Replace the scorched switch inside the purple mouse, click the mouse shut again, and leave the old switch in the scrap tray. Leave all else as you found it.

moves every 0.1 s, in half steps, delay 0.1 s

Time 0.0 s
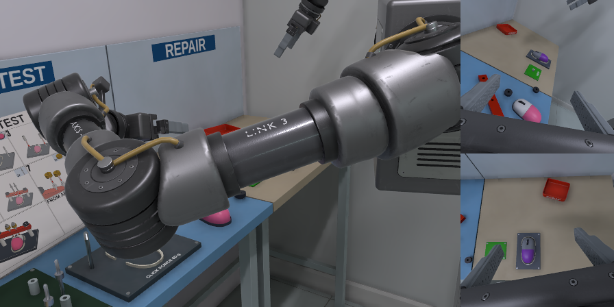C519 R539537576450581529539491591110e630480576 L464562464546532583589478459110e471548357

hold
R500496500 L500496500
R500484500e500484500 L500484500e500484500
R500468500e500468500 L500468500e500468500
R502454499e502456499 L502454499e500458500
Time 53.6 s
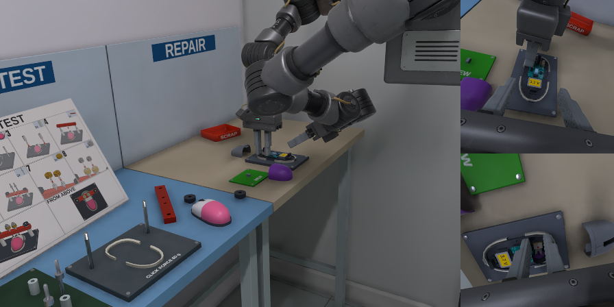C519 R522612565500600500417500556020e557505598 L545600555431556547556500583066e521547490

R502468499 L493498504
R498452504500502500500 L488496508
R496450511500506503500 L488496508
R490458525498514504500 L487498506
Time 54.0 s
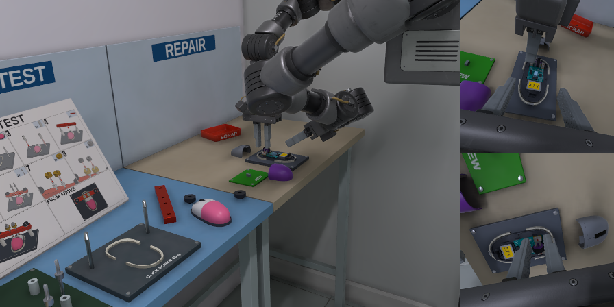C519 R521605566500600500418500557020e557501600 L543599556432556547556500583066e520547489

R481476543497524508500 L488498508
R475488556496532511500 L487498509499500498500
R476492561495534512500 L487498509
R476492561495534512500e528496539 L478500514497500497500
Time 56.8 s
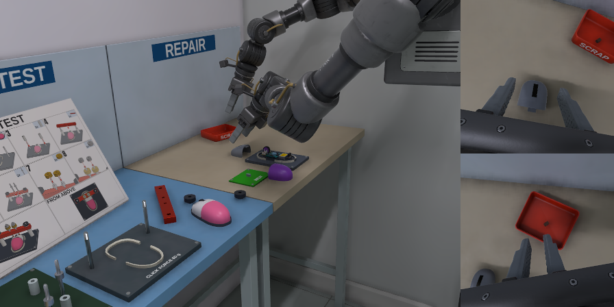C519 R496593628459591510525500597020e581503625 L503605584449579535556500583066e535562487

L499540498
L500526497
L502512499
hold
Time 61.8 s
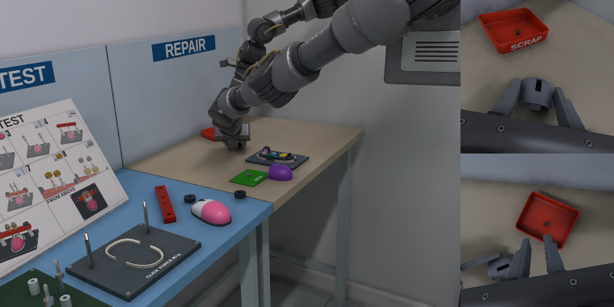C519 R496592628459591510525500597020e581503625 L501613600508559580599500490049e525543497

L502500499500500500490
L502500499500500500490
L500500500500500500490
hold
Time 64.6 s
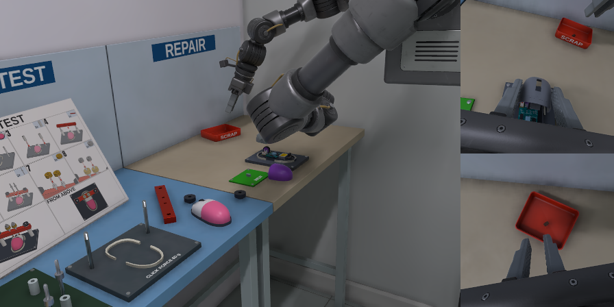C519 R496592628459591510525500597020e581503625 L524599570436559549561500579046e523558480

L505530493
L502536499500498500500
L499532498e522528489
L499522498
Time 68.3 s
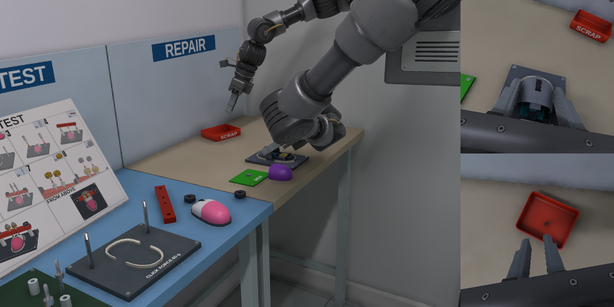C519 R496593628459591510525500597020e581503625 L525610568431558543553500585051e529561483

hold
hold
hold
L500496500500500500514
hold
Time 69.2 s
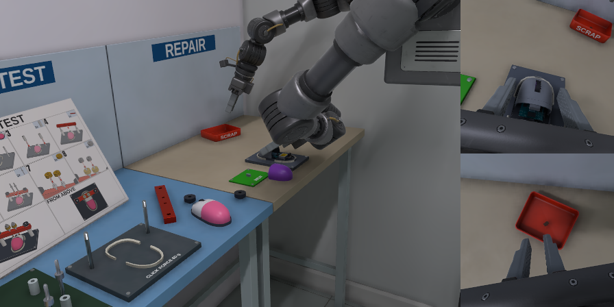C519 R496592628459591510525500597020e581503625 L525609568432559543553500585065e529561483

L500460497
L502446490
L502448477497500497500
L506466449495502494500
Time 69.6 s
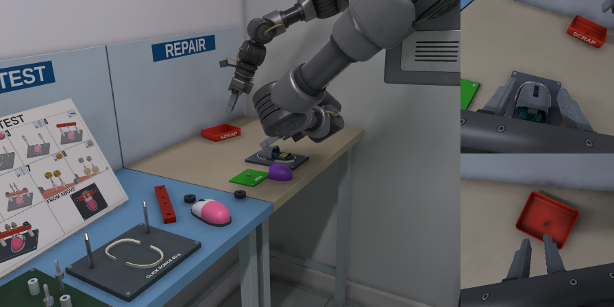C519 R496592628459591510525500597020e581503625 L525602568432559543553500585065e525556485

L510490423494502490500
L511502406492502488500e447462472
L510506401492502488500e449468465
L510508401489502488500e451482447
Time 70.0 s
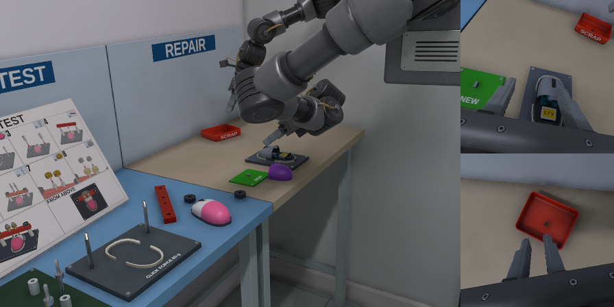C519 R496592628459591510525500597020e581503625 L527598553437565542555500584065e514547481

L511508409489500488500e459500432
L509506426494500490500e470506438
L508506448496500493500e482504458
L503502473e490500479
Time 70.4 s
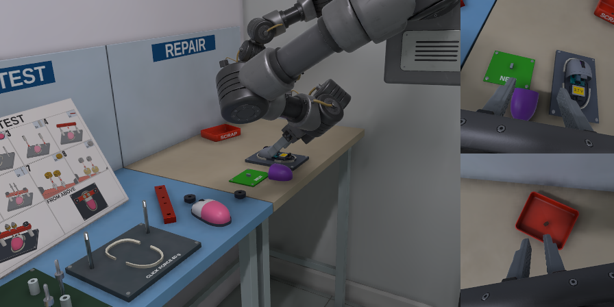C519 R496592628459591510525500597020e581503625 L529599535442572539556500583065e505545470

hold
hold
hold
L500522500
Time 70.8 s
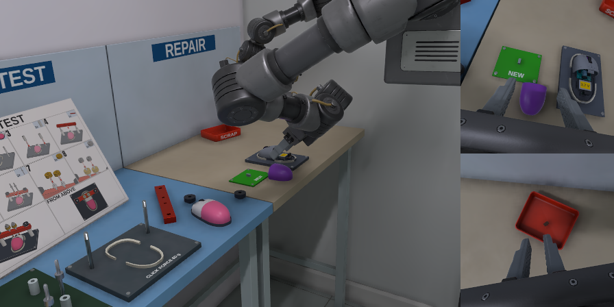C519 R496593628459591510525500597020e581503625 L530599532444573538556500583065e504545467

L501542502500502500500
L503552500
L502552499
L500538500
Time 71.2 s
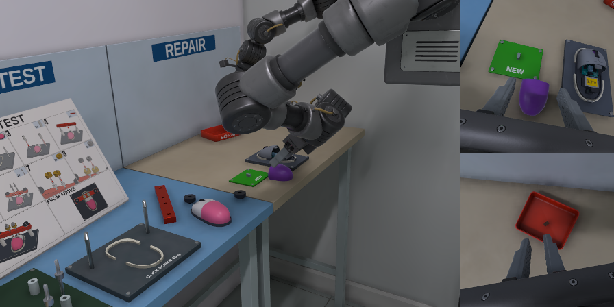C519 R496592628459591510525500597020e581503625 L530607532444573539557500582065e506549465

L500524500
L500512500
hold
hold
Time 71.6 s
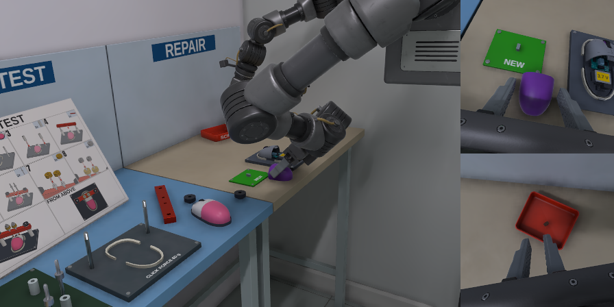C519 R496592628459591510525500597020e581503625 L530613532444573539557500582065e508553463

hold
L502500499500500500460
L502502499500500500460
L500502500500500500460
L500502500500500500460
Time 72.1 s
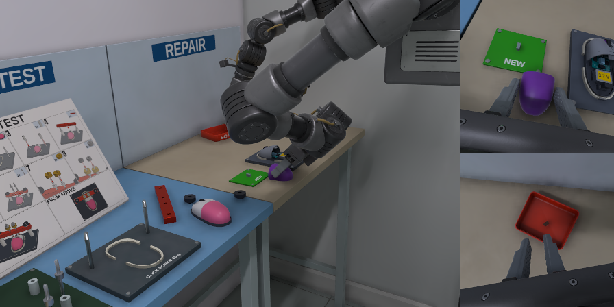C519 R496592628459591510525500597020e581503625 L530613532444573539557500582050e508553463

L500500500500500500490
L500500500500500500490
L500500500500500500490
L500500500500500500490
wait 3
L500496500
L500480500
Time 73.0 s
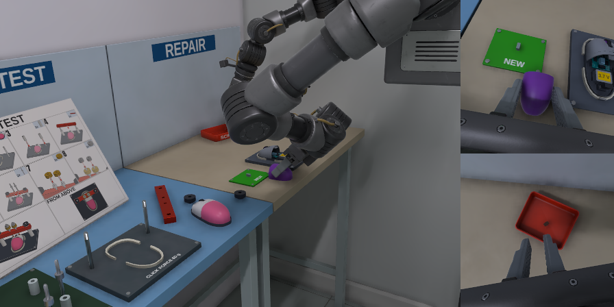C519 R496592628459591510525500597020e581503625 L530613532444573539557500582046e508553463

L501460502e487474519
L505450512
L507450526
L513462552
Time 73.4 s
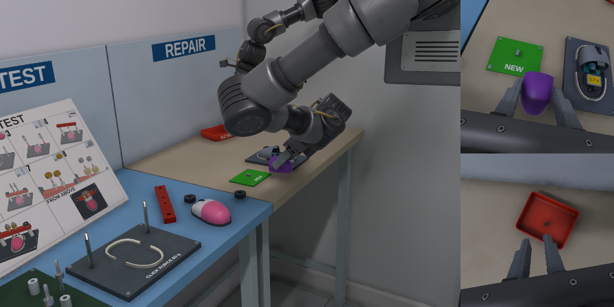C519 R496592628459591510525500597020e581503625 L530606533444573539557500582046e506549466

L520478578
L523490594
L525496595
L519502579501500502500
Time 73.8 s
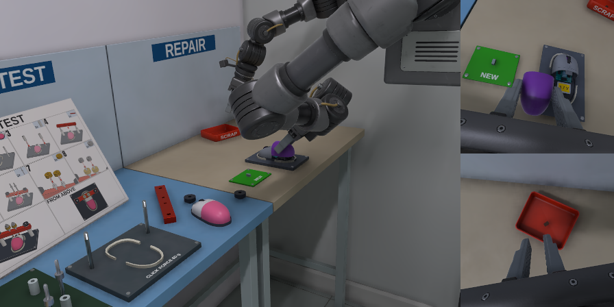C519 R496592628459591510525500597020e581503625 L534601547444574538556500583046e515555473

L510510557
L499524533
L495534515
L494530505
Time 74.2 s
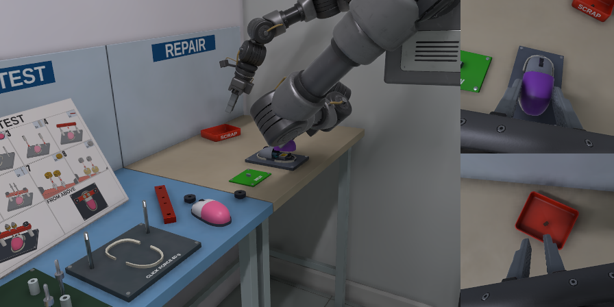C519 R496592628459591510525500597020e581503625 L536603560443573538556500583046e525561478

L497522503
hold
L500504500
hold
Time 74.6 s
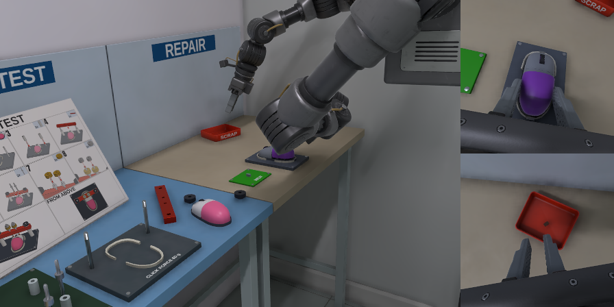C519 R496592628459591510525500597020e581503625 L536608561444573538556500583049e528564477

hold
L499504498
L499508498
L500508500
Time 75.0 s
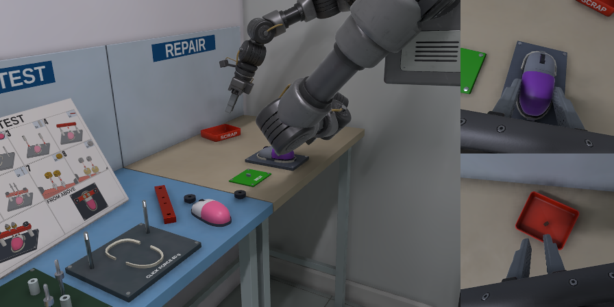C519 R496592628459591510525500597020e581503625 L535609561444573539556500583049e528565477

L500508500
hold
hold
hold
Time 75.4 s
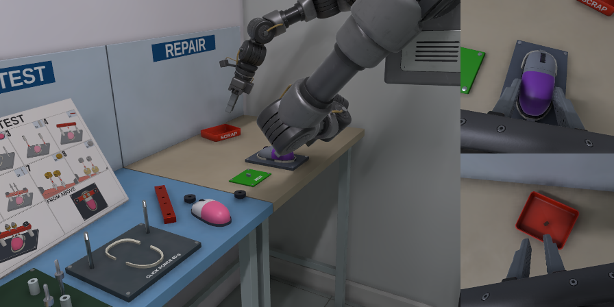C519 R496592628459591510525500597020e581503625 L535610561443573539556500583049e528565476

L500508500
L500512500
L499516498
L499518498
L499520498
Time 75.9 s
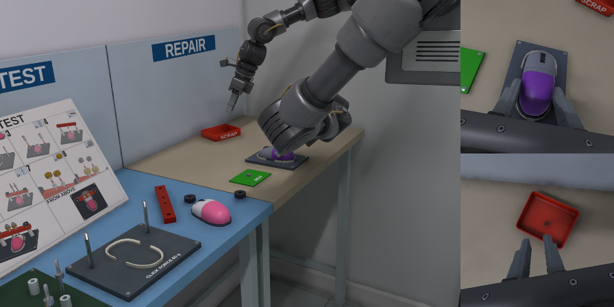C519 R496592627459591510525500597020e581503625 L535610561443572539556499583049e528565477

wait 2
L499526498
L499532498e526522490
Le526524490
hold
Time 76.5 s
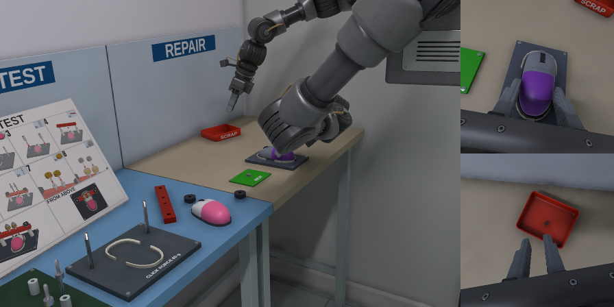C519 R497592627459591510525500597020e581503625 L535610561442571540556499583050e529564477

L499530498
hold
L499528498
L499522498
L499514498
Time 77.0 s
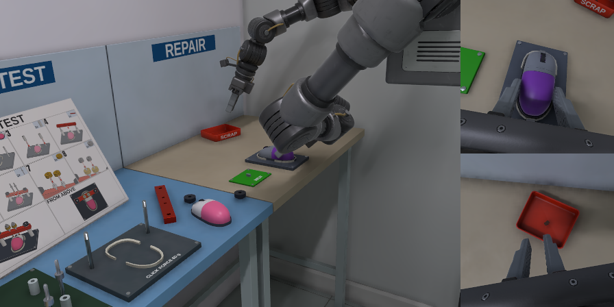C519 R497592627459591510524500597020e581503625 L535610561442571540556499583050e529565478

L499504498
L499498498
L499496498
hold
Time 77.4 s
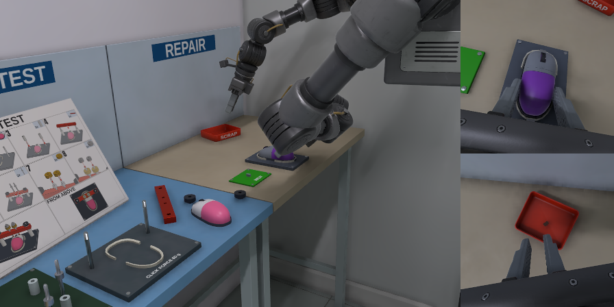C519 R496593628459591510525500597020e581503625 L535610561443573539556500583050e529565477

hold
hold
hold
L500496500498500501516
hold
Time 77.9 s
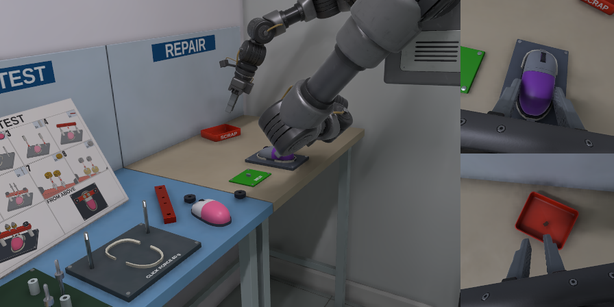C519 R496592628459591510525500597020e581503625 L535610561444573538556500583050e529565477

hold
hold
hold
hold
L499490498
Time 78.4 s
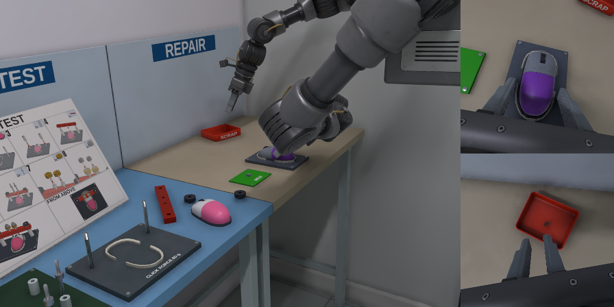C519 R496592628459591510524500597020e581503625 L535610561443573538556500583066e529565477

L500472497
L502452496501502502500
L501440489503504503500
L502436472507506508500
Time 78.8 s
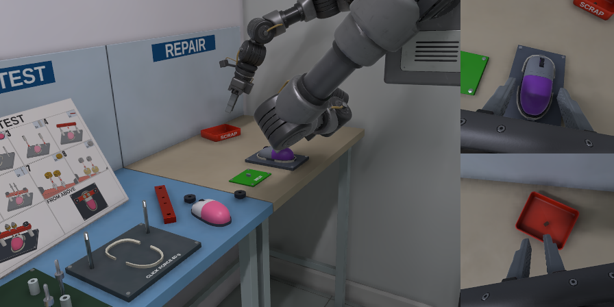C519 R496592628459591510524500597020e581503625 L535604561443573539557500582066e526562479

L506442452512510514500
L504454444510510515500
L501470452508508512500e455422515
L501482470504504507500e475454508
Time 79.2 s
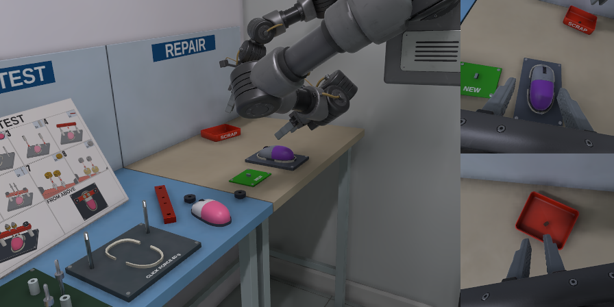C519 R496592628459591510525500597020e581503625 L536592553440565547562500579066e512543483

L499494487503502503500e491482502
L500500497
hold
hold
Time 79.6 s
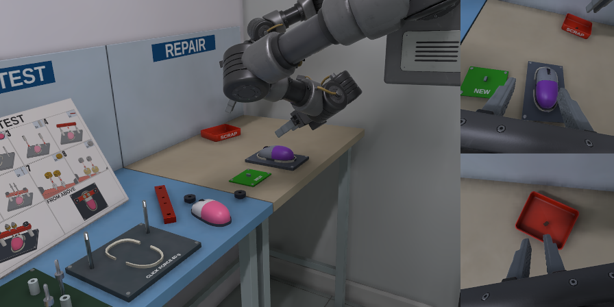C519 R496593628459591510525500597020e581503625 L536590549439561550564500577066e508537484

hold
hold
hold
hold
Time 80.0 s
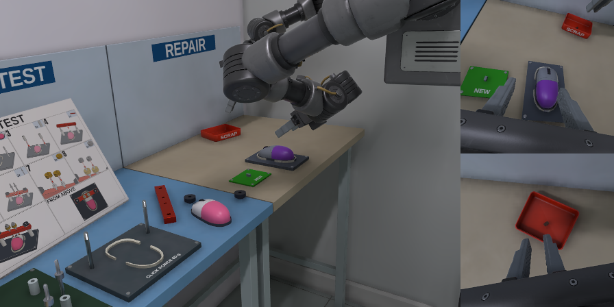C519 R496592628459591510525500597020e581503625 L536590549439562550564500577066e508537484

hold
hold
hold
